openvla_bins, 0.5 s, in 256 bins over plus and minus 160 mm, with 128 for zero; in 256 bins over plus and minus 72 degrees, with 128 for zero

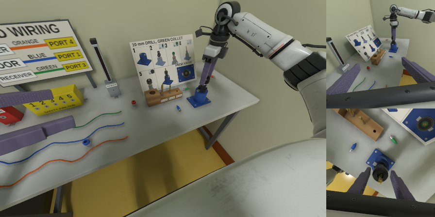R 219 -151 563, 0 67 74, 63 -58 52, 60. L -242 -3 243, 60 -29 74, 77 45 -44, 128. Camera 468, 0 -67 -74

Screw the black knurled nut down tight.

128 128 128 128 128 128 65 128 128 128 128 128 128 255
